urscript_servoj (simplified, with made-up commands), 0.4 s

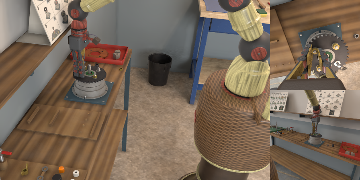R joints 1 35 24 66 2 56 9, 721 18 123, 0 -1 -100, -20 -98 1, 16. Torso joints 246. Base. Camera 373 1166 800, 7 -84 -54, -99 -12 6
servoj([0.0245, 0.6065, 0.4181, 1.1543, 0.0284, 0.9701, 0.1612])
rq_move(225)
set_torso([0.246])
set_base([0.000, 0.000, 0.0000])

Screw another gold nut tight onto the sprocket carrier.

servoj([0.0252, 0.6122, 0.4122, 1.1455, 0.0302, 0.9835, 0.2890])
rq_move(239)
set_base([0.000, 0.000, -0.0003])
